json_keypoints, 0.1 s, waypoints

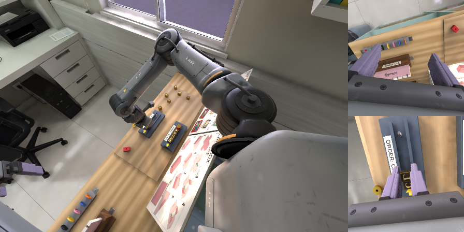R 370 -410 72, -12 -29 -95, -93 38 0, 21. L 640 -34 330, 0 -6 -100, -74 -67 4, 94. Base. Head -81 60. Camera 170 -66 796, 7 -49 -87, -99 -15 0
{"right": {"points": [384.4, -375.2, 185.7, 389.4, -417.8, 71.7, 351.2, -402.3, 71.7]}, "left": {"points": [640.7, -27.1, 450.0, 598.4, -72.6, 332.6, 682.5, 4.2, 327.9]}, "base": [0.0, 0.0, 0.000], "head": [-1.422, 1.050]}

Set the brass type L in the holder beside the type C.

{"right": {"points": [385.0, -373.7, 173.6, 380.7, -412.2, 59.6, 361.9, -404.7, 59.6]}, "left": {"points": [640.7, -27.1, 449.9, 598.4, -72.6, 332.5, 682.5, 4.2, 327.8]}, "base": [0.1, 0.0, 0.000], "head": [-1.413, 1.048]}
